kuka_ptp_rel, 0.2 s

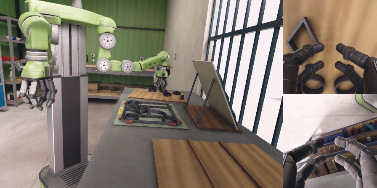R joints 23 8 89 17 117 152 -24, 522 -383 126, 0 0 -100, -47 88 0, 17, tips 18 -16 147, 18 17 147, -18 16 146, -18 -16 146. L joints 60 -7 84 37 64 -152 48, 306 580 63, 0 -2 -100, -71 -70 1, 19, tips 18 18 147, 18 -18 147, -18 -18 146, -18 18 146. Torso joints 671. Base. Camera 1175 -576 314, -67 71 -21, 72 69 7

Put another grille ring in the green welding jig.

R: PTP_REL {A1 0.01, A2 -0.39, A3 -0.45, A4 0.68, A5 0.35, A6 -0.41, A7 0.34}
L: PTP_REL {A1 6.14, A2 7.99, A3 -5.76, A4 -4.11, A5 -3.70, A6 4.45, A7 -9.83}
L: GRIP(19.6)
SET_torso({t1 3.4})
